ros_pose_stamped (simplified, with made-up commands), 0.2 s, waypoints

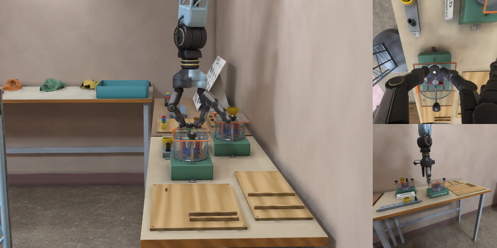R 552 -29 146, 0 0 -100, 93 -36 0, 23, tips 0 -25 176, 30 124 157, 0 21 179, -30 124 157. Camera 5 -1648 484, 31 93 -20, 95 -31 0
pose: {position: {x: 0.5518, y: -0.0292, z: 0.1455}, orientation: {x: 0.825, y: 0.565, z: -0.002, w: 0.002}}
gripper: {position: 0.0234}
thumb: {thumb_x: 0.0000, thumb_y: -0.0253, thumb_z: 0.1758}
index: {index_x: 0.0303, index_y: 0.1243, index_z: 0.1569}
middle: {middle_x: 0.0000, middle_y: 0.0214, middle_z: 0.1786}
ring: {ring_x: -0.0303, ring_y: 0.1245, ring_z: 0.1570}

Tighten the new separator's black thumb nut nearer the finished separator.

pose: {position: {x: 0.5518, y: -0.0292, z: 0.1443}, orientation: {x: 0.849, y: 0.528, z: -0.002, w: 0.002}}
gripper: {position: 0.0068}
thumb: {thumb_x: 0.0000, thumb_y: -0.0133, thumb_z: 0.1717}
index: {index_x: 0.0303, index_y: 0.1193, index_z: 0.1609}
middle: {middle_x: 0.0000, middle_y: 0.0024, middle_z: 0.1706}
ring: {ring_x: -0.0303, ring_y: 0.1185, ring_z: 0.1620}
